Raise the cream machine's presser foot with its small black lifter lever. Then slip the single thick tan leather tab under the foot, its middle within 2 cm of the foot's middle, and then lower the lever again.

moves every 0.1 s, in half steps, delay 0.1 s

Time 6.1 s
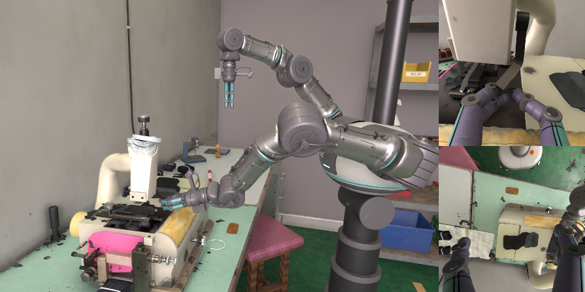C512 R507517469500600500502500400083t500450596i508549597m492549597e556494485 L469574424405526519520500598003t500506595i508491597m492493596e540523394

L523476496e511470498
L523472496i500502499
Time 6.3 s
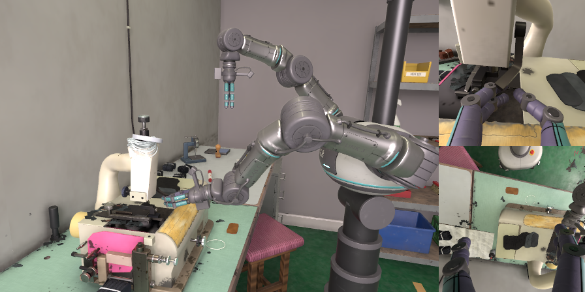C512 R507517469500600500502500400083t500450596i508549597m492549597e556494485 L471572424405526519520500598005t500507596i508490598m492493596e541520393

L521468496i500504499
L517466497
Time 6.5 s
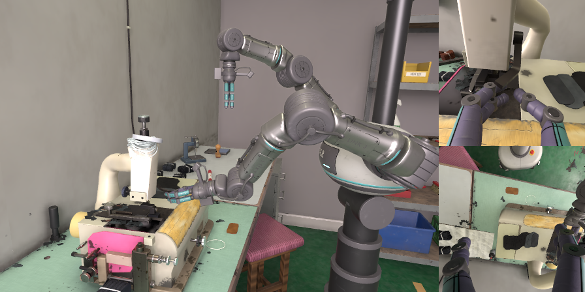C512 R507517469500600500502500400083t500450596i508549597m492549597e556494485 L473569423405526519520500598005t500508596i508489598m492492596e542516393

L513466498i500505498
L508466500
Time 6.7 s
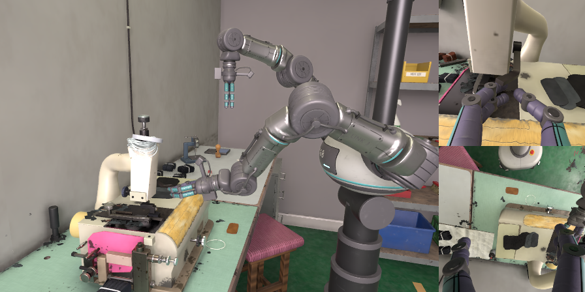C512 R507517469500600500502500400083t500450596i508549597m492549597e556494485 L475566423405526519519500598005t500508596i508490598m492492596e544513392

L504468501
L500472500i500505498
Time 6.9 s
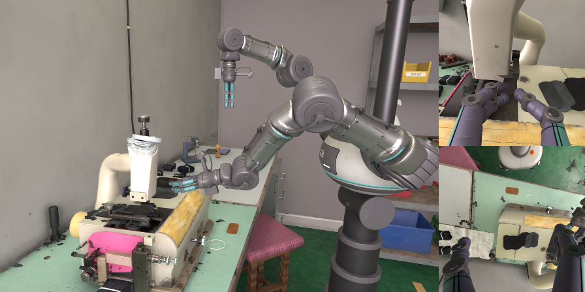C512 R507517469500600500502500400083t500450596i508549597m492549597e556494485 L475562423405526519519500598005t500508596i508491598m492492596e545510392

L498478502
L498484502
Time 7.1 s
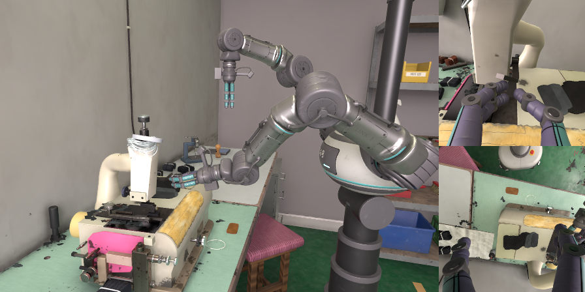C512 R507517469500600500502500400083t500450596i508549597m492549597e556494485 L475559423405526519519500598004t500508596i508491597m492492596e547508392

L500488502i500506497
hold
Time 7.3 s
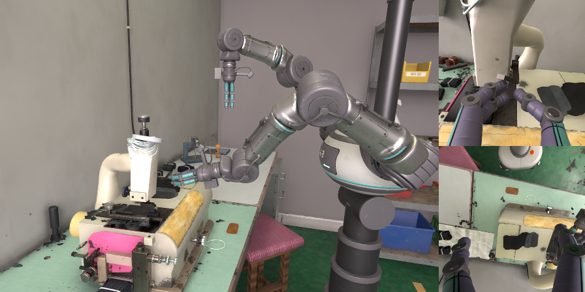C512 R507517469500600500502500400083t500450596i508549597m492549597e556494485 L475559423405527519519500598005t500508596i508490598m492492596e547507392

L500494502i500508496
Li500509496
Li500510496
L504494501
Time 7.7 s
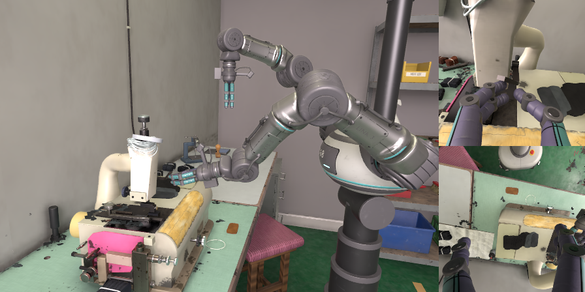C512 R507517469500600500502500400083t500450596i508549597m492549597e556494485 L475558423406527519519499598005t500508596i508489597m492492596e547507392

L521496498i500511496
L542502496t500501500m500499500
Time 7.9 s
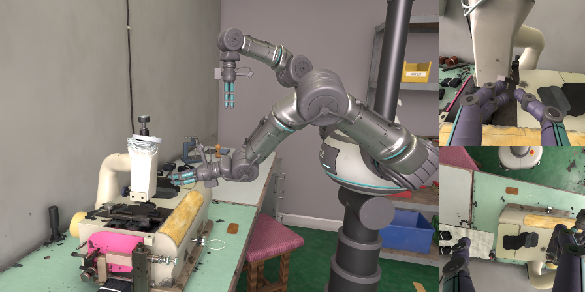C512 R507517469500600500502500400083t500450596i508549597m492549597e556494485 L475558422405527519519499598005t500508596i508489597m492492596e547507391

L564514505496500497500i500507497
L574528517493498493500t500503500i500495501m500498500
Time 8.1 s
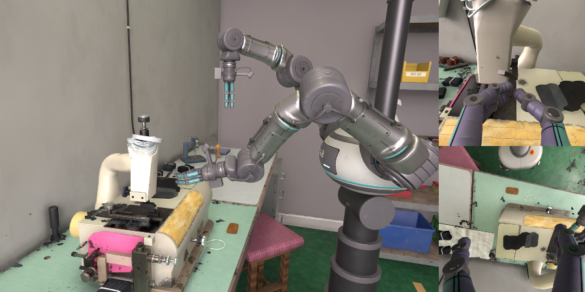C512 R507517469500600500502500400083t500450596i508549597m492549597e556494485 L479558422405526519519500598002t500508596i508497595m492492596e548505390

L571540541486498487500i500491502m500498500
L563550564483498482500i500492502
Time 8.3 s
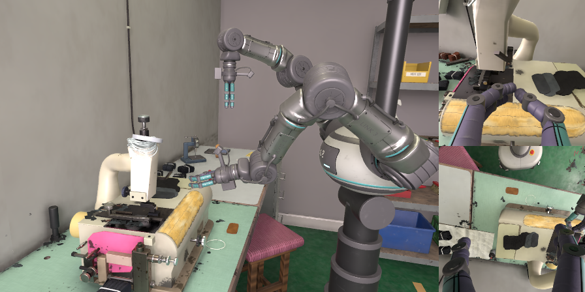C512 R507517469500600500502500400083t500450596i508549597m492549597e556494485 L487561424406529518519502598003t500509596i508498594m492492596e549504392

L556554575482496480500t500503500i500493502m500497500e501506596
L556556575482496480500i500496501e505514595
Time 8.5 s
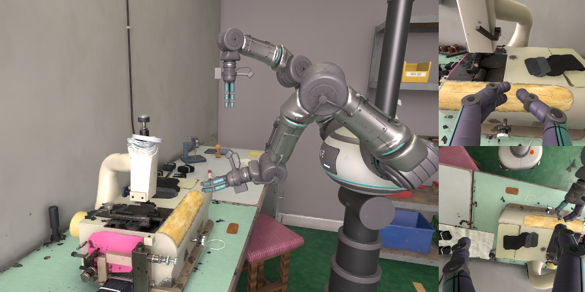C512 R507517469500600500502500400083t500450596i508549597m492549597e556494485 L494567430408536515518507598008t500510596i508492596m492490596e549503400

L556556577482496478500t500504500i500495501m500496500e496528569
L554556576483496474500t500502500i500498500m500498500e484544542
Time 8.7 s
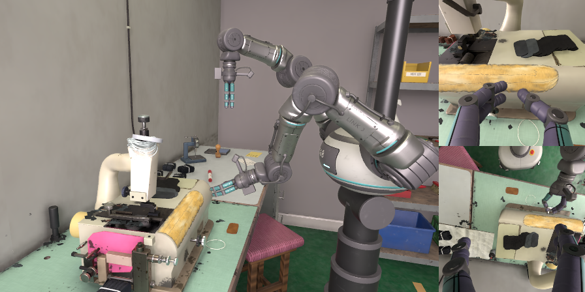C512 R507517469500600500502500400083t500450596i508549597m492549597e556494485 L501573439411544510517513598012t500512596i508489596m492489596e550505411

L549554573486496471500t500504500i500496500m500496500e477552524
L541552569489496465500t500502500i500498500m500498500e474560515
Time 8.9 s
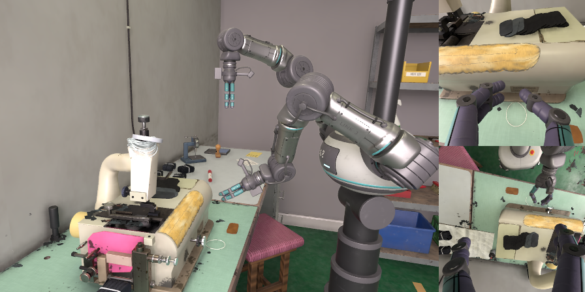C512 R507517469500600500502500400083t500450596i508549597m492549597e556494485 L508581449417555505518518597016t500514596i508487597m492487597e547513417

L533544562495498462500t500503500i500497500m500497500e476558505
L523536549499498463500e478556498
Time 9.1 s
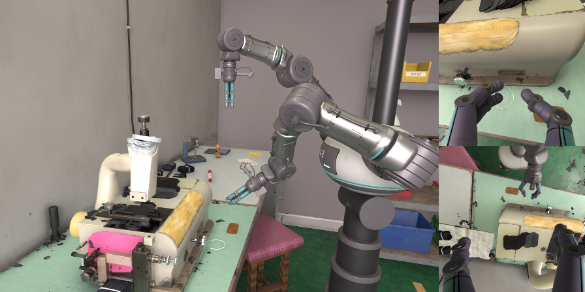C512 R507517469500600500502500400083t500450596i508549597m492549597e556494485 L511585455423563502518520596019t500516596i508486597m492486597e545516417

L513530537501498464500e481552492
L506524532505498464500i500499500e487540493
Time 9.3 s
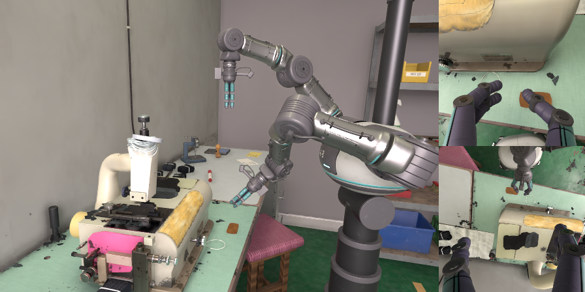C512 R507517469500600500502500400083t500450596i508549597m492549597e556494485 L514590460432574501520517596021t500517596i508484597m492484597e543522417

L502520529507498463500
L501520527507498463500
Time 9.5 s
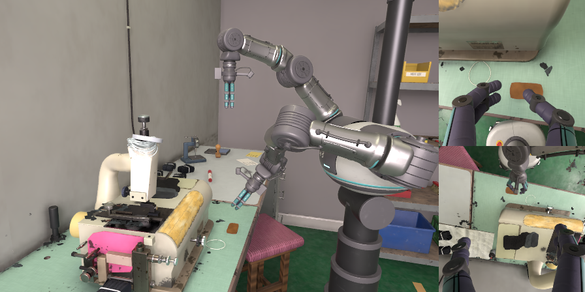C512 R507517469500600500502500400083t500450596i508549597m492549597e556494485 L515593465446584502521511597022t500517596i508484597m492484597e541529417

L501520527507500465500
L501520527507500465500
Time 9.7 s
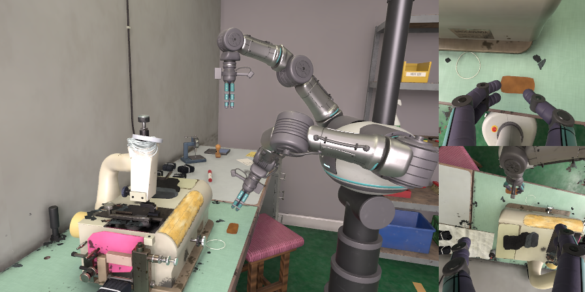C512 R507517469500600500502500400083t500450596i508549597m492549597e556494485 L516595467456590504522507597022t500517596i508484597m492484597e541530417

L501520525507498465500
L502518523506498469500
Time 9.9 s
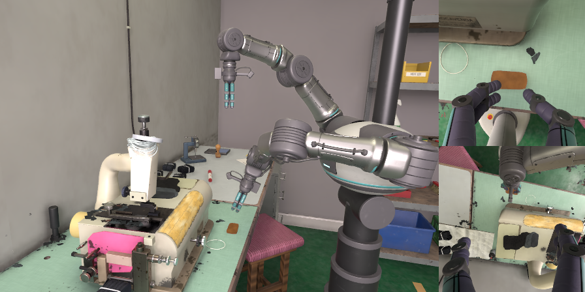C512 R507517469500600500502500400083t500450596i508549597m492549597e556494485 L516597470468595506522501598022t500517596i508484597m492484597e541534418

L500514518505498476500
L502508513503500484500
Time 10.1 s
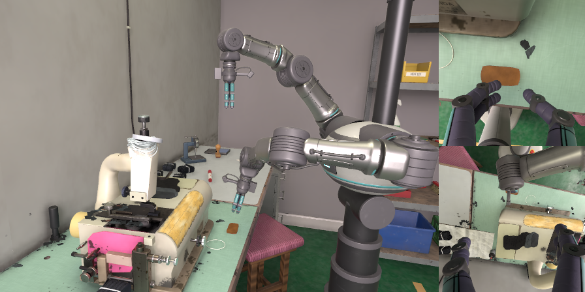C512 R507517469500600500502500400083t500450596i508549597m492549597e556494485 L516600473480598508521496598022t500517596i508484597m492484597e541539420

L501504504502500492500
hold
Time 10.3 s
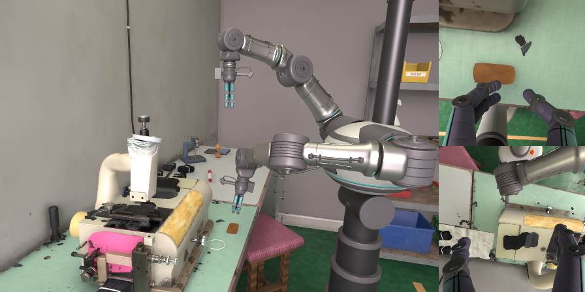C512 R507517469500600500502500400083t500450596i508549597m492549597e556494485 L516601474487599509520493598022t500517596i508484597m492484597e542542421

hold
hold
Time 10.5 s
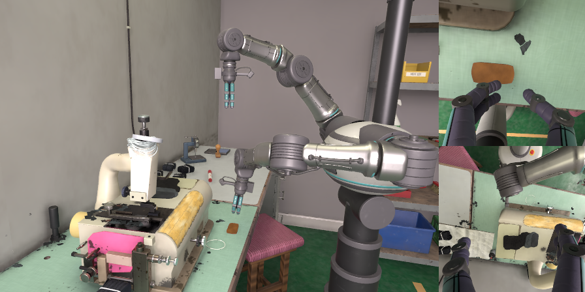C512 R507517469500600500502500400083t500450596i508549597m492549597e556494485 L516601474488599510520493598022t500517596i508484597m492484597e542542421

L498516502500502500500
L497536504
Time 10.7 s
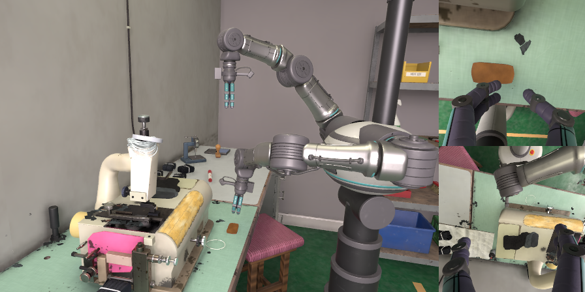C512 R507517469500600500502500400083t500450596i508549597m492549597e556494485 L516601474488599510520493598022t500517596i508484597m492484597e542542421

L497544504
L496542501500502500500
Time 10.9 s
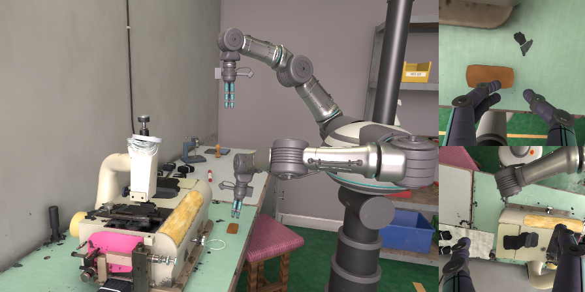C512 R507517469500600500502500400083t500450596i508549597m492549597e556494485 L516606475488599510521493598022t500517596i508484597m492484597e543544422

L498532500
L500520498498502500500
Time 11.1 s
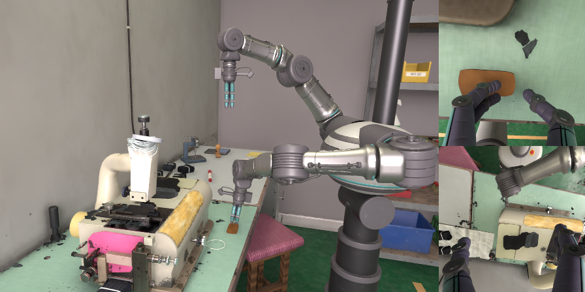C512 R507517469500600500502500400083t500450596i508549597m492549597e556494485 L516611475488599510522493597022t500517596i508484597m492484597e544548424

L507510497497506495500
L515504497496510489500
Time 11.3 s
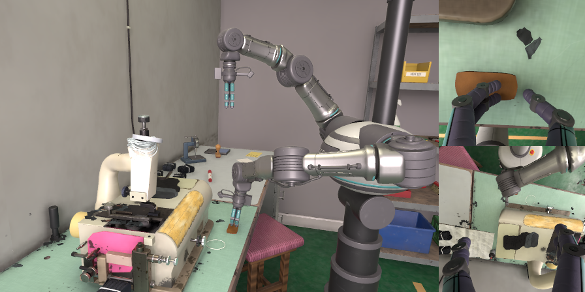C512 R507517469500600500502500400083t500450596i508549597m492549597e556494485 L516612475489599509523494597022t500517596i508484597m492484596e544550424

L519502496496520487500m500498501
L522502494496530487500m500497502
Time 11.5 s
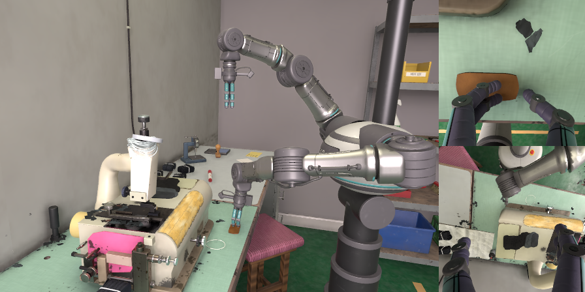C512 R507517469500600500502500400083t500450596i508549597m492549597e556494485 L517612474494599508527494596021t500517596i508484597m492486596e544550425

L522502494496534487500
L522502494498536489500m500496502
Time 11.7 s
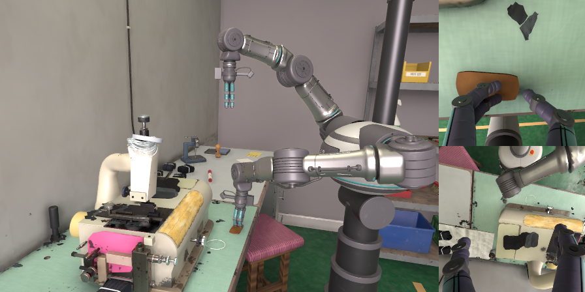C512 R507517469500600500502500400083t500450596i508549597m492549597e556494485 L520612474499600507539494592021t500517596i508484596m492485596e544550424

L522502492499536496500
L522502492498536500500i500499501
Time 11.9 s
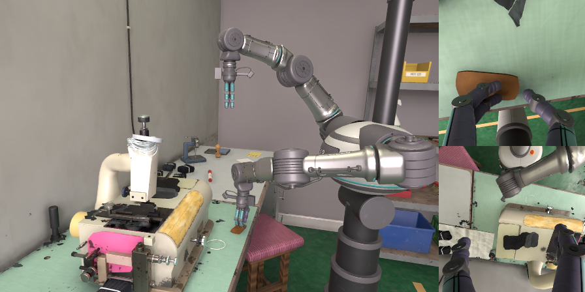C512 R507517469500600500502500400083t500450596i508549597m492549597e556494485 L522612473503600506550493586021t500517596i508484596m492485596e544551424

L520502492498538500500m500496502
L520502492498538502500i500499501m500496502
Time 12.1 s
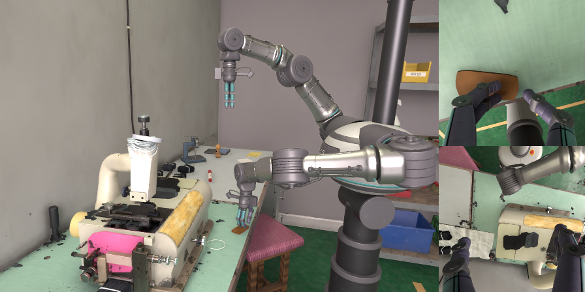C512 R507517469500600500502500400083t500450596i508549597m492549597e556494485 L524612472504600505562494578022t500517596i508484597m492485597e543550423

L518504493493534507500m500496501
L518506493489532512500i500499500m500496501
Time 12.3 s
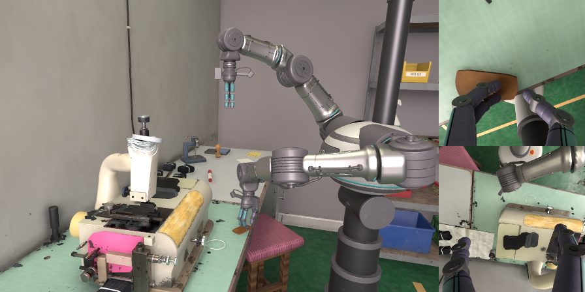C512 R507517469500600500502500400083t500450596i508549597m492549597e556494485 L526612471502600502574497567022t500517596i508483597m492484597e543549422

L518506493487532516500
L516508493488532518500
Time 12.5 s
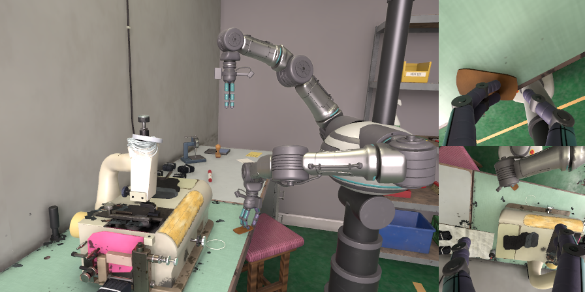C512 R507517469500600500502500400083t500450596i508549597m492549597e556494485 L528612471497600498580503560023t500517596i508483597m492483597e543548422

L513508495488530518500m500497501e502500500
L511508494490530518500e500504500
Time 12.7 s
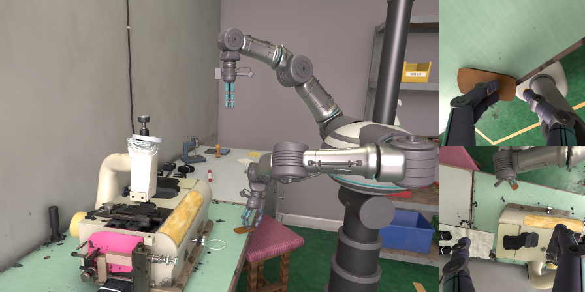C512 R507517469500600500502500400083t500450596i508549597m492549597e556494485 L529613470490599495586512550024t500517596i508482597m492482597e543547423

L509506494492532519500i500502500m500498501e498510498
L509506494492532519500m500499501e499508496
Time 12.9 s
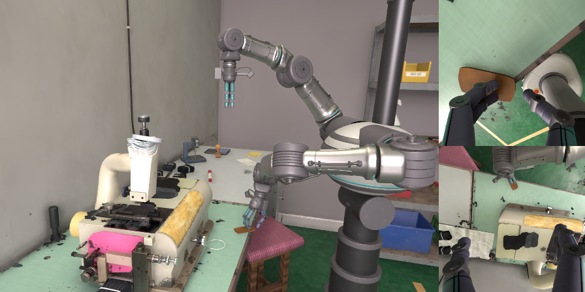C512 R507517469500600500502500400083t500450596i508549597m492549597e556494485 L530613470482598493590520540025t500517596i508481597m492481597e543547423

L507506493492530519500i500503500m500500501e499510494
L505506493494530521500i500504500e498510489
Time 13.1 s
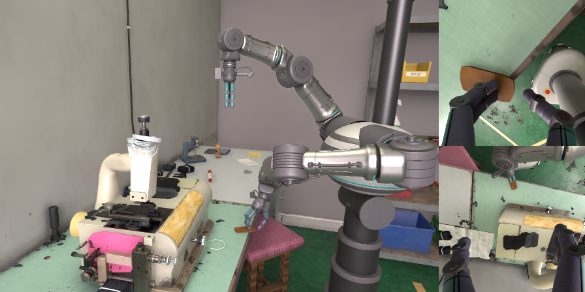C512 R507517469500600500502500400083t500450596i508549597m492549597e556494485 L531614469474596492592527528025t500517596i508481597m492480597e543548422

L504506493496532522500m500502500e497514485
L504506493498532520500i500505500e496510487
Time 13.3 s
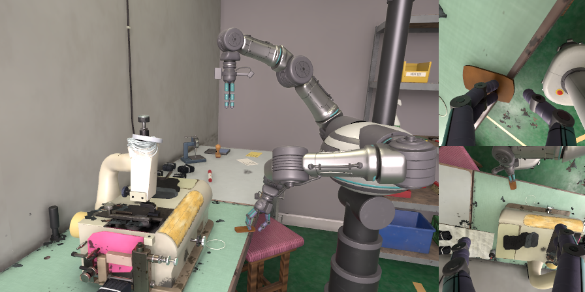C512 R507517469500600500502500400083t500450596i508549597m492549597e556494485 L531614468465594494592535517025t500517596i508481597m492481598e543549422

L503506495498530520500i500505499e497500493
L501506494500530522500m500502500
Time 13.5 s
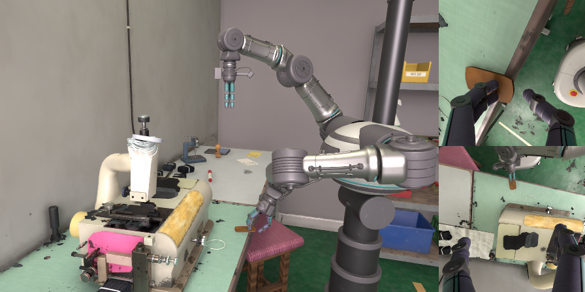C512 R507517469500600500502500400083t500450596i508549597m492549597e556494485 L531614468458591498590542506025t500517596i508481598m492481597e542550420

L501506494502532523500i500506499m500503500e495510483
L502506492502532521500i500506499
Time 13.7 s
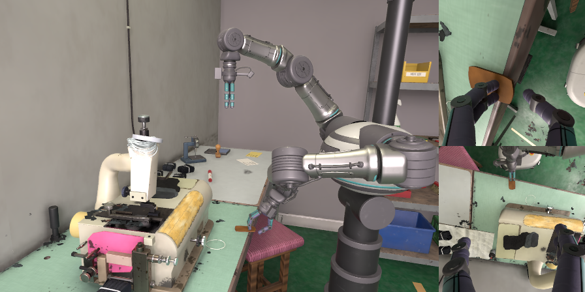C512 R507517469500600500502500400083t500450596i508549597m492549597e556494485 L531615467450586503586550496024t500517596i508482597m492482597e542549420

L502506492502530521500
L501506494504530521500e496502487
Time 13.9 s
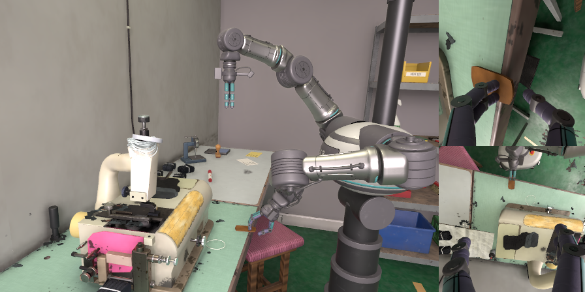C512 R507517469500600500502500400083t500450596i508549597m492549597e556494485 L531615467444582510581557486024t500517596i508482597m492482597e542551418

L501506494506530520500i500506498m500502499
L499506494506532520500
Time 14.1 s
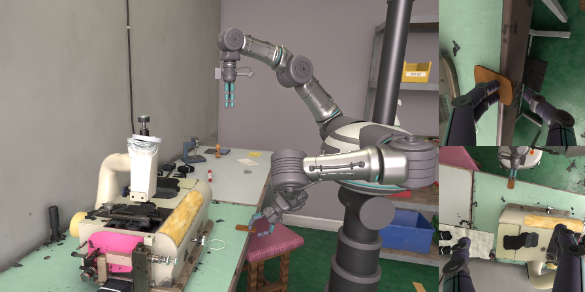C512 R507517469500600500502500400083t500450596i508549597m492549597e556494485 L531616466439577518574564479024t500517596i508482597m492483597e541551416

L499506494508532520500i500507498m500503499
L499506496511530518500i500506499
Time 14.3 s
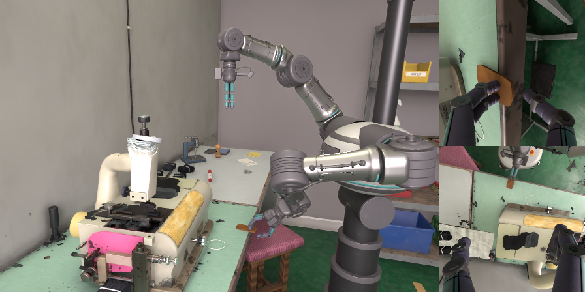C512 R507517469500600500502500400083t500450596i508549597m492549597e556494485 L531616466436572527566570472023t500517596i508483597m492483596e541551415

L499506496510520520500i500506499
L500506498511510525500
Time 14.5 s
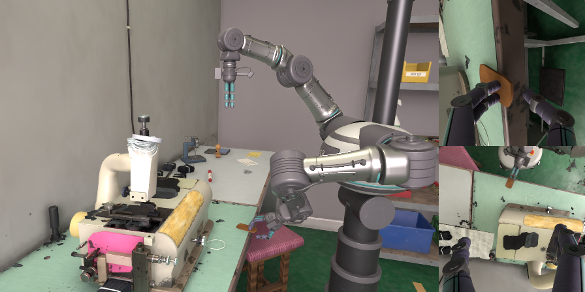C512 R507517469500600500502500400083t500450596i508549597m492549597e556494485 L531616466434565537557576469023t500517596i508483596m492483596e540551413

L502506500512504521500
L502504500509500514500m500503500
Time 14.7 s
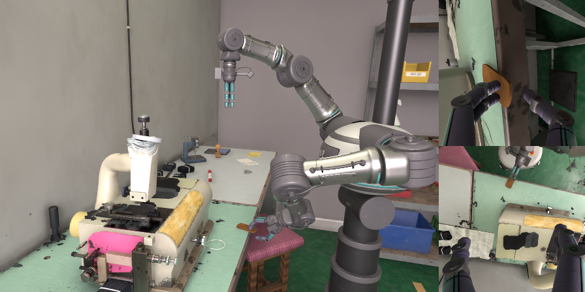C512 R507517469500600500502500400083t500450596i508549597m492549597e556494485 L531617466429557541549582471023t500517596i508483597m492483597e541553413

hold
hold
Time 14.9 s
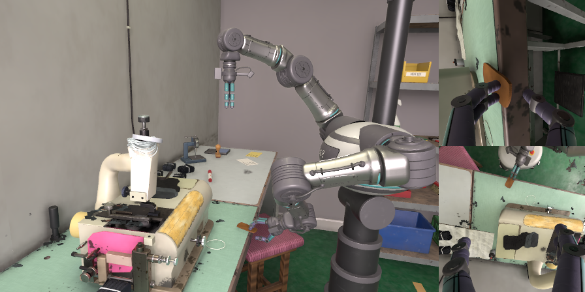C512 R507517469500600500502500400083t500450596i508549597m492549597e556494485 L531617466427553542546585473023t500517596i508483597m492482597e541555413

hold
L500498500t500499501i500505500
L500496500t500498500i500502500m500503500
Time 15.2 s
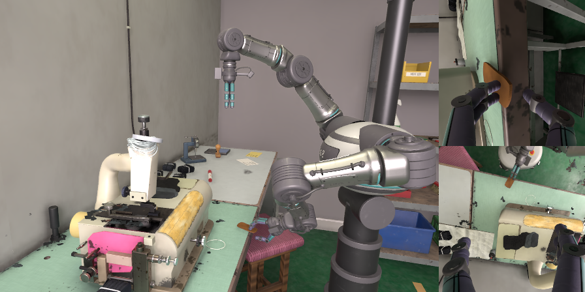C512 R507517469500600500502500400083t500450596i508549597m492549597e556494485 L531617466427553542546585473023t500517596i508483597m492482597e541555413

L500494500t500496499i500503499m500504499
L500492500t500497500i500503500m500503500
